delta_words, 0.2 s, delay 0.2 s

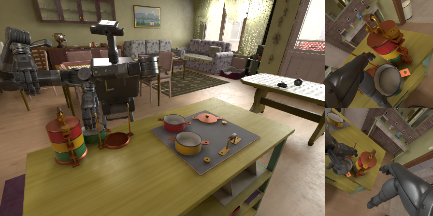R -539 233 678, 0 100 0, 56 0 -83, 96, tips 15 -12 123, 21 106 124, 4 106 125, -13 107 122, -28 104 102. L -349 408 698, 0 100 0, -30 0 95, 96, tips 15 32 111, 21 -125 111, 4 -126 112, -13 -126 109, -30 -121 88. Base. Camera 508, 1 43 90, 100 -1 0

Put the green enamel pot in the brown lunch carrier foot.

R up 1 L down 37 tipaway 0t500500500i500500500m500501501r500500500l500500500 B500500500
